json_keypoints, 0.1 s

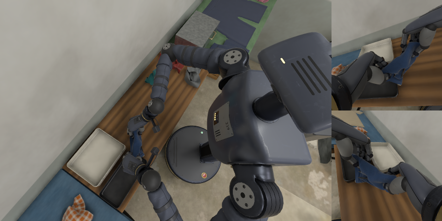R 462 6 94, -2 29 -96, 97 24 5, 1, tips 14 41 123, 24 59 125, 6 56 124, -10 43 56, -22 42 51. L 461 111 95, -2 -30 -95, -97 24 -5, 7, tips 16 -39 123, 21 -60 124, 4 -62 125, -12 -58 121, -28 -60 109. Base. Camera 355 176 876, -4 -38 -92, -100 -4 7
{"right": {"points": [464.5, -29.1, 209.1, 451.9, 3.3, 93.8, 472.1, 8.3, 94.9], "thumb": [14.0, 41.5, 122.8], "index": [23.8, 58.9, 125.5], "middle": [6.2, 55.6, 123.7], "ring": [-10.2, 43.3, 56.4], "little": [-21.5, 41.5, 51.2]}, "left": {"points": [463.7, 146.4, 209.4, 447.9, 113.8, 94.2, 473.7, 107.3, 95.6], "thumb": [15.7, -39.2, 122.8], "index": [20.8, -60.0, 124.2], "middle": [4.1, -61.6, 125.0], "ring": [-12.1, -57.8, 121.4], "little": [-27.9, -59.5, 109.3]}, "base": [0.0, 0.0, 0.000]}

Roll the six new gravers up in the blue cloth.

{"right": {"points": [463.5, -29.8, 209.7, 451.4, 2.9, 94.5, 470.8, 7.7, 95.5], "thumb": [16.1, 51.6, 119.4], "index": [22.4, 52.3, 122.8], "middle": [6.0, 52.0, 122.1], "ring": [-10.4, 43.4, 56.4], "little": [-21.4, 41.0, 51.5]}, "left": {"points": [462.8, 145.8, 210.3, 447.7, 113.2, 95.1, 472.2, 107.0, 96.4], "thumb": [15.7, -40.9, 122.0], "index": [20.5, -59.2, 124.0], "middle": [4.1, -61.5, 125.0], "little": [-27.8, -59.5, 109.3]}}
